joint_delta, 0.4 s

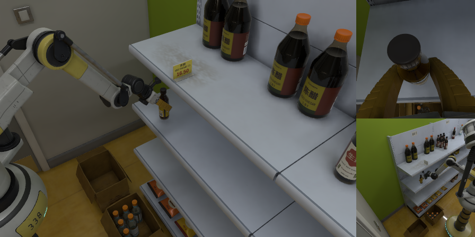R joints -61 65 147 -8 52 12, 441 671 1017, 40 48 -78, 78 -63 1, 49. Torso joints 353. Camera 697 -390 1946, -13 72 -68, 98 18 0

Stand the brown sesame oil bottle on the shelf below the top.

R497563473509496491490
